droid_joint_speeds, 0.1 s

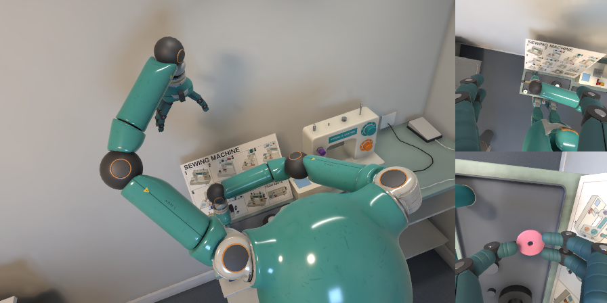R joints 93 -5 -81 61 76 -80 77, 380 201 52, 5 0 -100, 99 14 5, 29, tips 0 -25 130, 12 22 131, -12 21 131. L joints 150 70 -91 83 -62 110 -36, 423 231 601, 27 6 -96, 14 -99 -2, 126, tips 0 75 145, 12 -74 147, -12 -74 147. Torso joints 472. Base. Camera -406 251 1136, 75 -12 -65, -29 -94 -17

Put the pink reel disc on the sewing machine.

[0.19, 0.83, 0.03, 1.00, 0.29, -0.08, -0.47, 0.89, 0.000, 0.000, 0.000, 0.000, 0.000, 0.000, 0.000, 0.000, 0.000, -0.03, 0.00, -0.01, 0.01, 0.00, -0.02, 0.00, 0.00, 0.000, 0.000, 0.000, 0.000, 0.000, 0.000, 0.000, 0.000, 0.000, 0.004, 0.000, 0.000, 0.00]
